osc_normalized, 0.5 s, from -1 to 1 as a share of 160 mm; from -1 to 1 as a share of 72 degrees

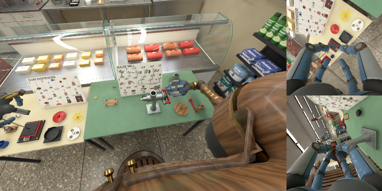R 548 -401 189, 17 99 0, -90 15 -41, 19, tips 0 -19 179, 19 1 179, 0 19 179, -19 0 179. L 564 518 385, 37 21 -91, -35 -87 -34, 56, tips 0 38 179, 37 0 179, 0 -38 179, -37 0 179. Base. Camera 102 -24 900, 53 -19 -82, -34 -94 0

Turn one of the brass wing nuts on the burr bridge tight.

[-0.007, -0.051, 0.002, -0.012, -0.065, 0.000, 0.81, 0.000, 0.000, 0.000, 0.003, -0.006, 0.002, 0.000, 0.000, 0.000, 0.000, 0.000, 0.000, 0.000, 0.000, 0.000, 0.000, 0.000, 0.000, 0.43, 0.000, 0.000, 0.000, 0.000, 0.000, 0.000, 0.000, 0.000, 0.000, 0.000, 0.000, 0.000, 0.000, 0.000, 0.000]
